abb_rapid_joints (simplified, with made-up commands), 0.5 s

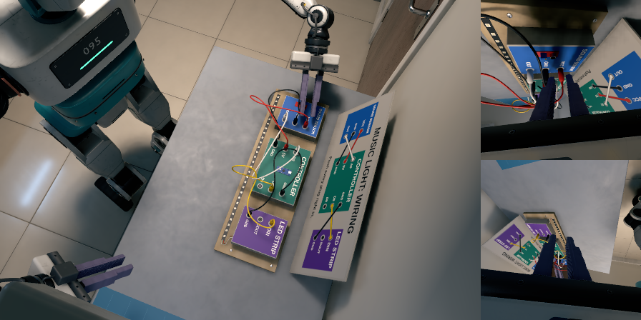R joints 81 73 -65 92 -60 79 110, 500 -306 227, 24 62 -75, -97 10 -23, 20. L joints 43 66 -44 82 -62 57 117, 567 323 85, 44 -67 -60, 83 55 0, 21. Torso joints 343. Camera 732 -214 1071, -21 28 -94, 78 63 2
T_ROB_R: MoveAbsJ [80.9,73.3,-65.3,91.5,-60.3,78.9,109.8], v10, fine, tool0;
T_ROB_R: g_MoveTo 19.9;
T_ROB_L: MoveAbsJ [42.7,66.2,-44.3,81.6,-61.9,56.7,117.3], v10, fine, tool0;
T_ROB_L: g_MoveTo 20.9;
Set_torso [342.9];

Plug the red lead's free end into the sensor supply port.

T_ROB_R: g_MoveTo 59.9;
T_ROB_L: MoveAbsJ [55.5,73.4,-41.8,88.5,-62.8,74.3,133.0], v300, fine, tool0;
T_ROB_L: g_MoveTo 60.9;
